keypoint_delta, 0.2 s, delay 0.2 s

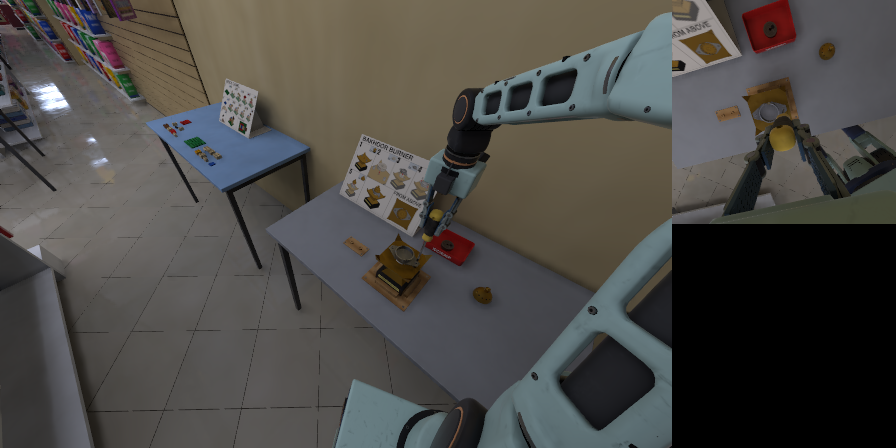R 249 434 423, 0 100 0, 72 -1 -69, 30. Base. Camera 750, 0 72 70, 100 0 0

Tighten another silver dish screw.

R499506500507500494492500506 B500500500
